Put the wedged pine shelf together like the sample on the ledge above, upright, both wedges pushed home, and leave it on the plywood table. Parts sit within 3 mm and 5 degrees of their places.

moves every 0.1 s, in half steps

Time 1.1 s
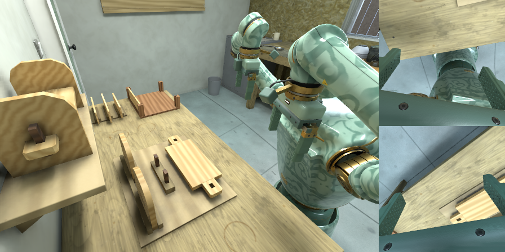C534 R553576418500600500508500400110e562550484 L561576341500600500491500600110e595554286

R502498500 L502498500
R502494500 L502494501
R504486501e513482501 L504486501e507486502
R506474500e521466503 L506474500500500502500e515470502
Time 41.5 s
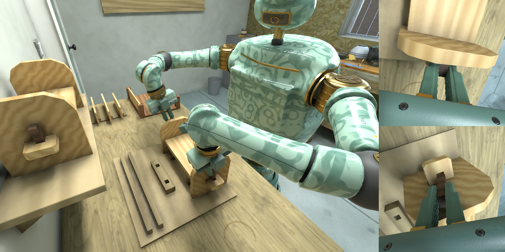C534 R484608410532595500583472548011e470564483 L520608347516595527584473547011e576560300

R495504497 L495500497
R498504499497502505500 L498502499497500503500
R502504501496502509500 L502502501494500508500
R507506504492500516500 L507504504492500516500
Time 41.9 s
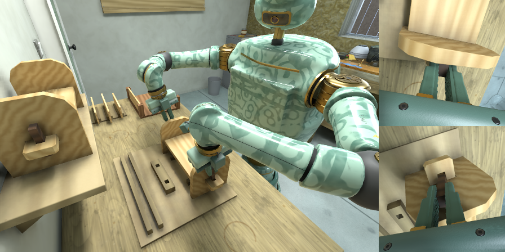C534 R484609411528596497585477548011e470564484 L520608347512596524585477548011e576560300

R510510506489500523500 L510508506489500521500
R512512507488500526500 L512510505487500524500
R512516507487500524500 L512514505485500524500
R510516506490500519500 L509516504488500519500
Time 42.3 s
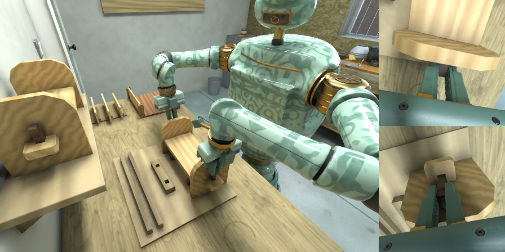C534 R486610411511599487587497549011e471566490 L522609348495599515587497549011e582562297

R507516504495500512500 L507516504493500512500
hold
hold
hold
R500516502 L500514502
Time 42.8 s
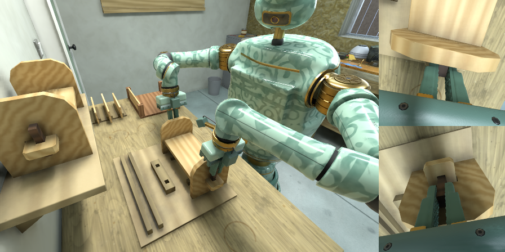C534 R486611412507599485587501549011e472566491 L523610348491599513587501549011e584562297

R500522500 L500522500
R501528498 L500528502
R501530498 L500530502
R501530498 L499530502
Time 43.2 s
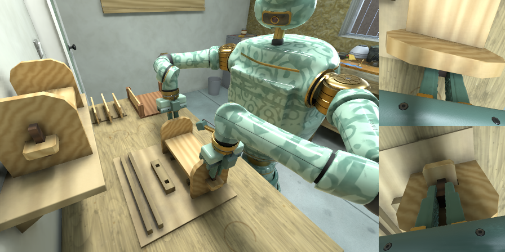C534 R487614411507599486587501549011e472568491 L522613349492599513587501549011e583564297

R502528500 L499530502
R502526500 L500528502
R502526500 L500524502
R502526500 L500522502
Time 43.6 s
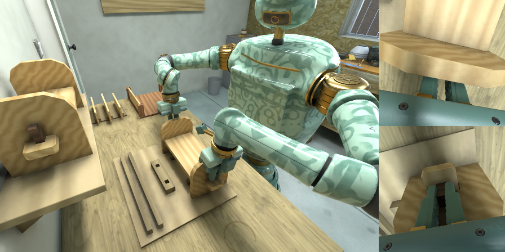C534 R487617411507599486587501549011e472570491 L522616349492599513587501549011e583566297

R500524500 L500524502
R500526500
R500524500
R500518500 L500514500
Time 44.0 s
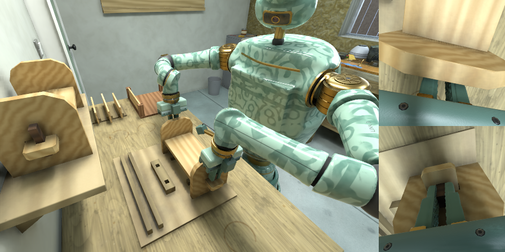C534 R487617411507599485587501549011e472570491 L522617349491599512587502549011e583566297

R500510500 L500508500
L500506502
R500508500502500500525 L500506502501500498525
hold
